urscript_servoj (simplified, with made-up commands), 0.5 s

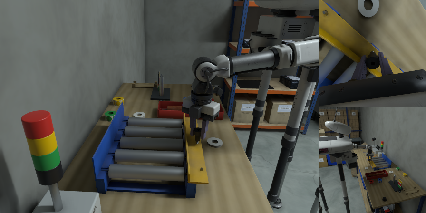R joints -95 106 98 99 74 80 -51, 605 369 99, 0 -1 -100, -76 65 -1, 29. Torso joints 646. Base. Camera 773 1018 500, -5 -91 -42, -100 5 1
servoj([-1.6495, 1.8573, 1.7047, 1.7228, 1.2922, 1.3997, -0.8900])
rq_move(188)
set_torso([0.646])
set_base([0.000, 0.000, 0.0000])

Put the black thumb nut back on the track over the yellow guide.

servoj([-1.6465, 1.8466, 1.7190, 1.7258, 1.3070, 1.3864, -0.8945])
rq_move(255)
